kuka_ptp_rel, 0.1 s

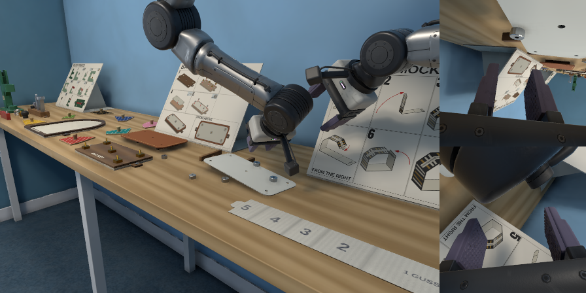R joints -33 11 -49 115 -25 -35 99, 156 56 174, 56 53 -64, 47 44 76, 70. L joints 26 29 -118 100 -23 -105 -39, 208 190 79, 71 37 -60, -46 89 1, 33. Torso joints 650. Base. Camera -513 127 275, 94 21 -27, 22 -98 -1

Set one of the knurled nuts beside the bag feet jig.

L: PTP_REL {A1 -0.27, A2 -0.42, A3 0.30, A4 -2.70, A5 0.18, A6 2.11, A7 0.71}
